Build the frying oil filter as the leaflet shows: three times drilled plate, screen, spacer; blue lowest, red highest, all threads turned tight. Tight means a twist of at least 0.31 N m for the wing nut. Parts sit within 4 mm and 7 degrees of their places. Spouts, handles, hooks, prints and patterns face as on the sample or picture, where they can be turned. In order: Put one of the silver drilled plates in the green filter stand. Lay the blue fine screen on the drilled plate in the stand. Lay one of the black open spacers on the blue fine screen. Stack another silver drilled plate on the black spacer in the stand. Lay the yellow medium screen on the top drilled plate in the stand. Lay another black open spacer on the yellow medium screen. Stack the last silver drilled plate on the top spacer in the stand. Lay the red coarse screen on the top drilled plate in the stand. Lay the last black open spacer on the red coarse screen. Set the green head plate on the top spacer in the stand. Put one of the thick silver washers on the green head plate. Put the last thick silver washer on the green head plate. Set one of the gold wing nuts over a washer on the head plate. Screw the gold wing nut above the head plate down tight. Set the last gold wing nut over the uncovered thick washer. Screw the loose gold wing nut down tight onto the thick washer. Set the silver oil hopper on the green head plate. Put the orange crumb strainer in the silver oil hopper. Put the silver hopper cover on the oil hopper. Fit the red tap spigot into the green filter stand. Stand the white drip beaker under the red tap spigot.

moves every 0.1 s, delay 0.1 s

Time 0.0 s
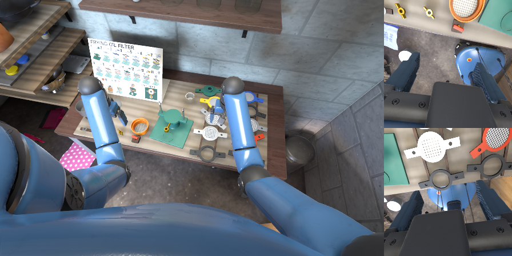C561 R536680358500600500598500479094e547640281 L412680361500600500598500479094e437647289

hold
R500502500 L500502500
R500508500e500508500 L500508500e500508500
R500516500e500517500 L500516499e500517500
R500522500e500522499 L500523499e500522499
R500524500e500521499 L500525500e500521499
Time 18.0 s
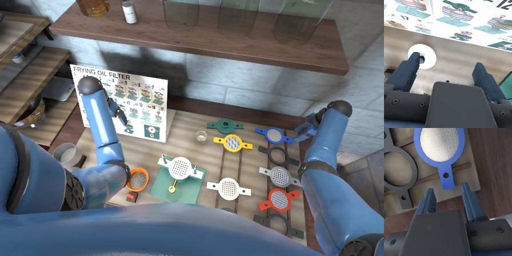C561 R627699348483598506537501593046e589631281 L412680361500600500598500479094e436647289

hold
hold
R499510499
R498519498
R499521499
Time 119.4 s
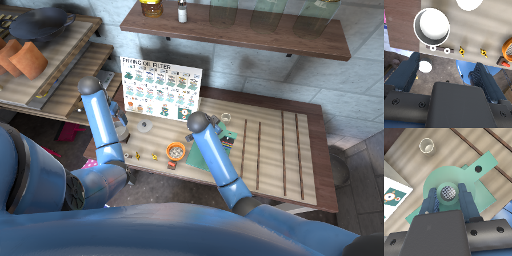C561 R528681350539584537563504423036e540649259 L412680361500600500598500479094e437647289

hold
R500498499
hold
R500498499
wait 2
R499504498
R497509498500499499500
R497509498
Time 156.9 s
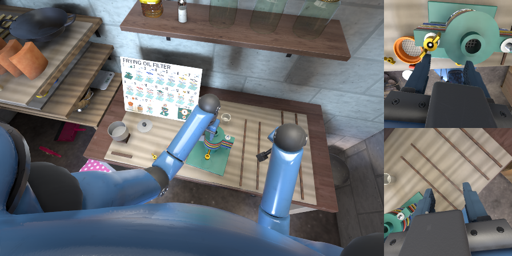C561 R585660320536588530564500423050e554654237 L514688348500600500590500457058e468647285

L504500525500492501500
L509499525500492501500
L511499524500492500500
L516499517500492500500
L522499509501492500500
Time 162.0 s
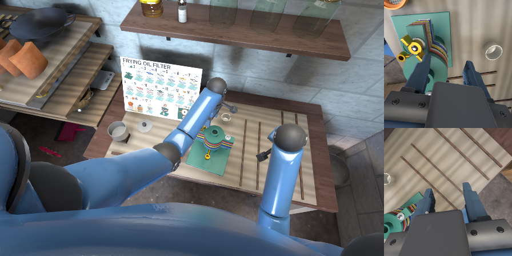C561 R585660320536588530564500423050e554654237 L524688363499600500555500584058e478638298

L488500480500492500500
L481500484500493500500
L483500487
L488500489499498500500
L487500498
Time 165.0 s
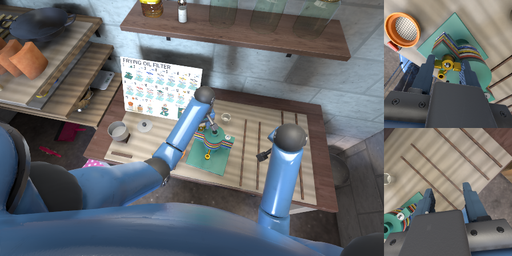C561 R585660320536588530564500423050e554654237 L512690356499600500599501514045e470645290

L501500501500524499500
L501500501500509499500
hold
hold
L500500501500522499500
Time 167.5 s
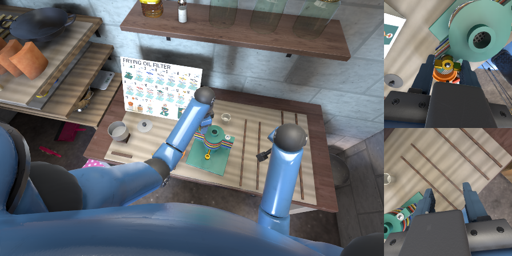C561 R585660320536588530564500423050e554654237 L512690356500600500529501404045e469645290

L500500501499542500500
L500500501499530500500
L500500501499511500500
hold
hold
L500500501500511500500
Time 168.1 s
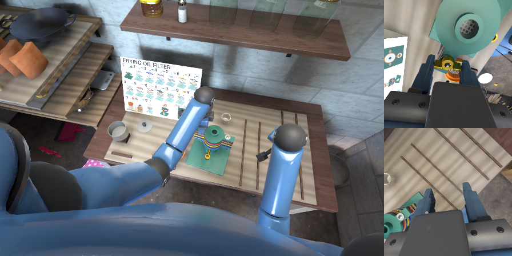C561 R585660320536588530564500423050e554654237 L512690356500600500492500400045e469645290

L500500501500518500500
L499500501500514500500
hold
hold
R508500499 L500501502500503500513
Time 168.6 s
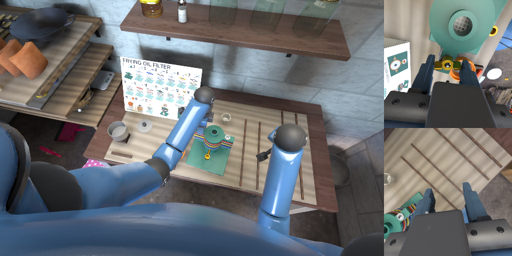C561 R585660320536588530564500423050e554654237 L512690356500600500478500403045e469645290

R518500497
R529500495
R536500493
R538500493 L500501500
R535499493 L500498499
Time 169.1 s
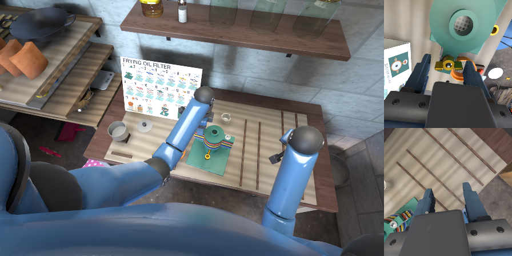C561 R599660316536588530564500423050e555654237 L512691356500600500476500403058e469645290

R527499494 L500490499
R517499496 L500481499
R508500498 L499477500501498500500
R502500499 L496479500501494500504
L487489498501489499500
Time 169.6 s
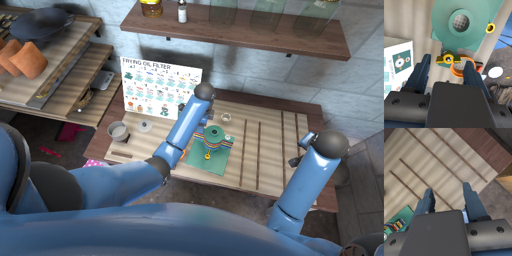C561 R609660314536588530564500423050e556654239 L511683356500600501478501403058e470644291

L476502495501485499500
L465514490501483499500
L457522488500483499500
L455526486499483500500
L455527486499484501500
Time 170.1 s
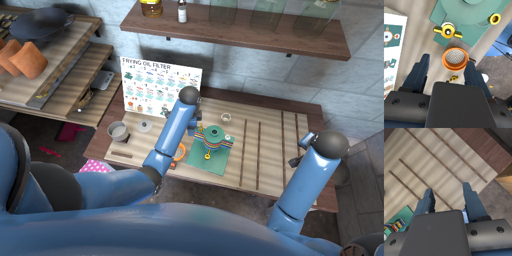C561 R609660314536588530564500423050e556653239 L494688352502600502507502400062e459650280

L456527486500484501500
L457528486500485500500
L457528486499485500500
L457528486499484501500
L458530486500484501500
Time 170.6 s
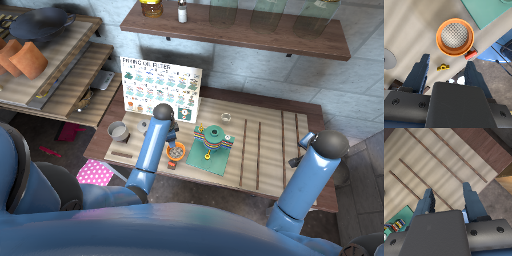C561 R609660314536588530564500423050e556653239 L469704345501600501537500407062e450653266

L460531487500484501500
L465532489499485501500
L473531492500486500500
L484526495500489500500
L494518497500492501500
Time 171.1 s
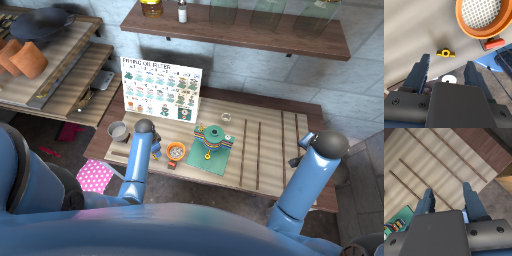C561 R609660314536588530564500423050e556653239 L451721339501600500562500421062e448654260

L498508500
L500502500
hold
hold
hold
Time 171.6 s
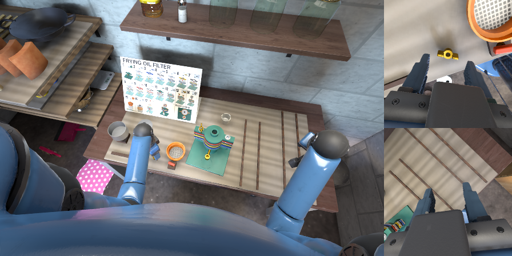C561 R609660314536588530564500423050e556653239 L450725339500600500566500424062e448654260

hold
R500500501
hold
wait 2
L498510498500501500500
L497520497500502500500
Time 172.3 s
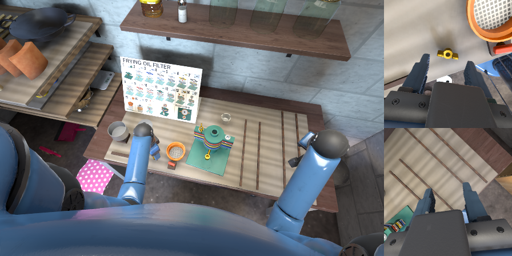C561 R609660315536588530564500423050e556653239 L450726339500600500565500424062e448654260

L498521497
L499519499500501500500
L499515500
L500510500500500500460
L500505500500500500460
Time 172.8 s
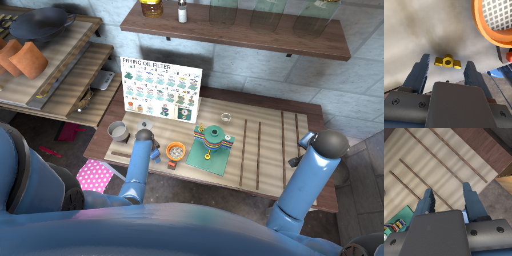C561 R609660315536588530564500423050e556653239 L449736338500600500564500423062e448654262

L500502500500500500460
hold
L500500500
L500500500500500500460
L500500500500500500490
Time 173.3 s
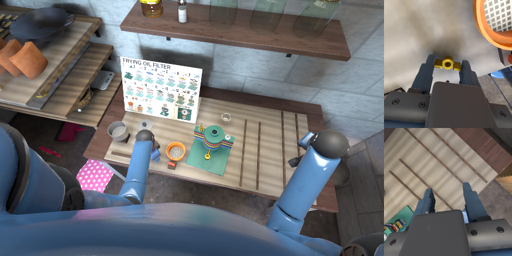C561 R609660315536588530564500423050e556653239 L449737338500600500564500423045e448653262

L500500500500500500490
L500499500500500500490
L500493500
L501485500500498500500
L505476501500494499500
L511469502501491499500
L520464502501488500500
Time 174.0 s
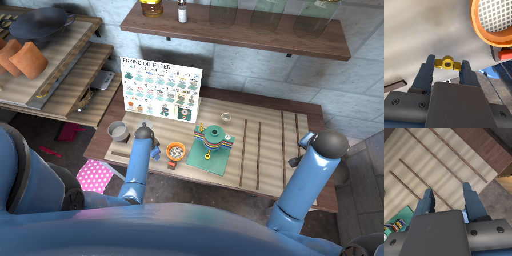C561 R609660315536588530564500423050e556653239 L451726339500600501570500428045e448654259

L528461504500486499500
L533460506500485499500
L536461506500485499500
L538462506501486498500
L538462507501486498500
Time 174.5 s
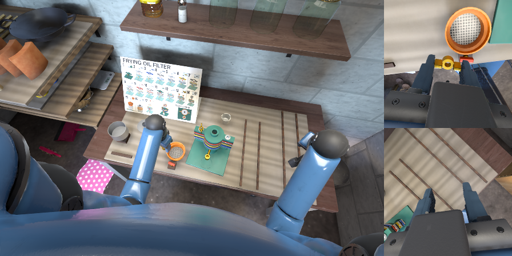C561 R609660315536588530564500423050e556653239 L470705341501600502587500450045e449653262

L539463506501486498500
L540465506501486498500
L542467506500485498500
L544470506500485498500
L547478505501484498500
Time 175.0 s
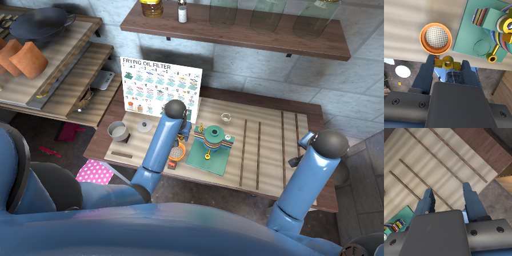C561 R609660315536588530564500423050e556653239 L492686344503600505597498476045e457652273

L550486503500484498500
L552492502499483499500
L552495501498483500500
L553498501498483500500
L552500501497483500500
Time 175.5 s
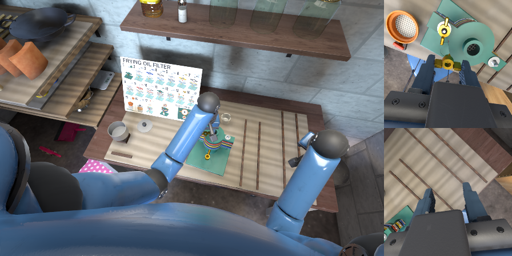C561 R609660315536588530564500423050e556653239 L521682344502600503600498509045e471646284

L548502501497484501500
L542503501498486501500
L532504501499489500500
L520503501499493500500
L509502500500497499500
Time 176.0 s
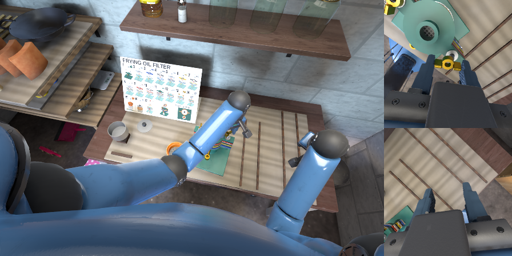C561 R609660315536588530564500423050e556653239 L542683344499600500595501532045e484639291

L502500500
R499499500
hold
hold
hold
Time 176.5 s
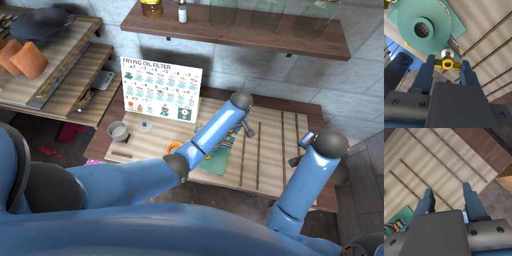C561 R609660315536588530564500423050e556653239 L543683344500600500595500532045e485639291

hold
L499500500
hold
L500500500
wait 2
L500503500500501501500
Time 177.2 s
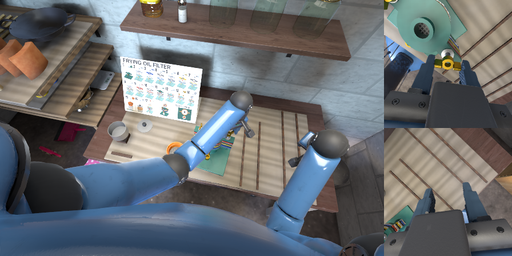C561 R609660315536588530564500423050e556653239 L542684345500600500595500532045e485639291

L500507500500502501500
L500508500
L500506500
L500505500
L500506501
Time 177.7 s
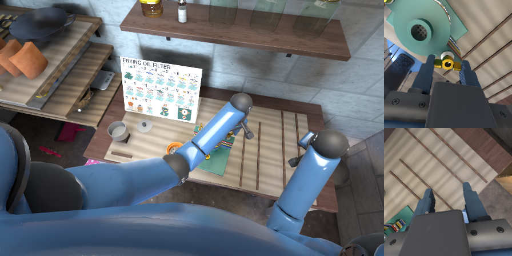C561 R609660315536588530564500423050e556653239 L543687345499600500595501530045e485638291

L500506501
L500504501500504499500
L500502502500523500500
L500502502500543500500
L500502502500552499500
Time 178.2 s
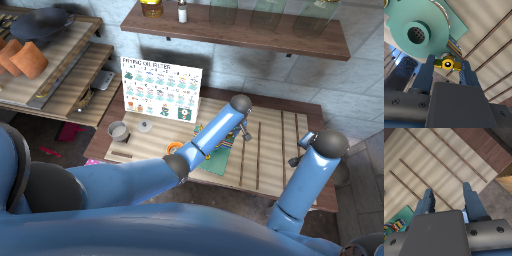C561 R609660315536588530564500423050e557654240 L543689345499600500600501507045e485639291

L500502502500554500500
L500502502500555500500
L500502502500551500500
L501502502500532500500
hold
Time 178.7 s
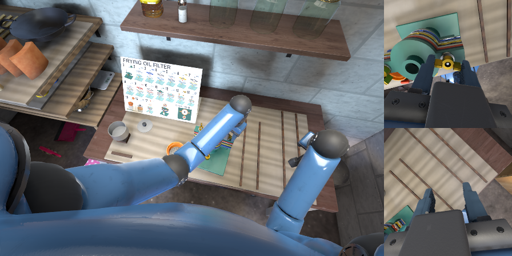C561 R609660315536588530564500423050e557654240 L542689345500600500563500422045e485639291

hold
hold
L501502502500500500513
L501503502
hold
L500502501
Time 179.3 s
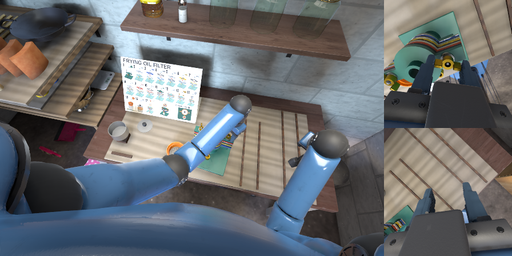C561 R609660315536588530564500423050e557653239 L543689345500600500560501420058e485639291

hold
L498499498
L489497491
L482496485
L492497486
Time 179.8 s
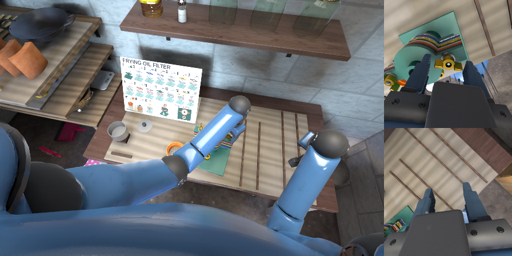C561 R609660315536588530564500423050e556653239 L539689342500600500560501420058e481642287

L506499492
L515500503499497500500
L519500513500493500500
L521499517500492500500
L521499516500492500500
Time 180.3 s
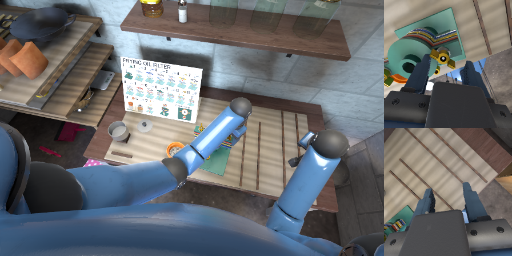C561 R609660315536588530564500423050e556653239 L544689343500600500565500424058e487638291

L522499507500492500500
L523499497500492500500
L519499487501492499500
L513499481501492499500
L502500480500492500500
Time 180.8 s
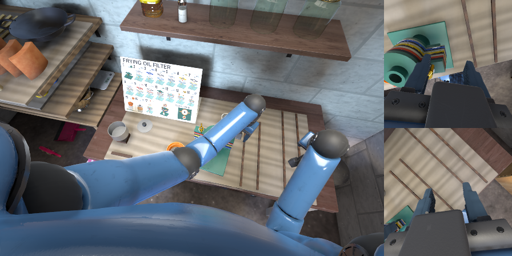C561 R609660315536588530564500423050e556653239 L555688342500600500576500435058e493633292

L493500481500492500500
L488500482500492500500
L486500484500492500500
L482500491499492500500
L479500500499492500500
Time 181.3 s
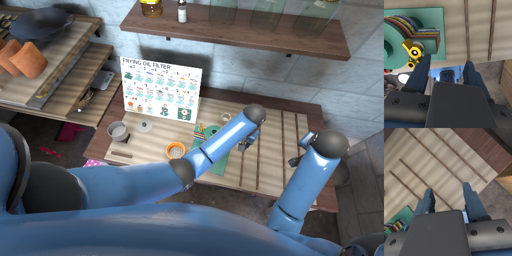C561 R609660315536588530564500423050e556653239 L551688333500600501585501448058e486640285

L480500511500492500500
L484501519500491500500
L494500523500491500500
L504499525500492500500
L509499526500492500500
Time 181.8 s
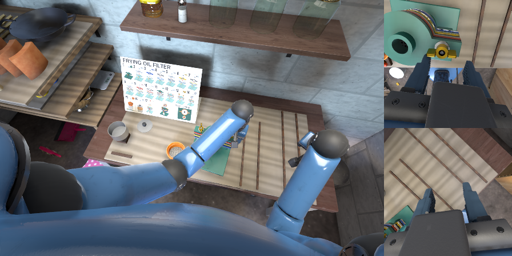C561 R609660315536588530564500423050e557653239 L544689341500600500593500462058e486639290

L511499524500492500500
L516500516500492500500
L522500508501492500500
L523499499501492500500
L520499490500492500500
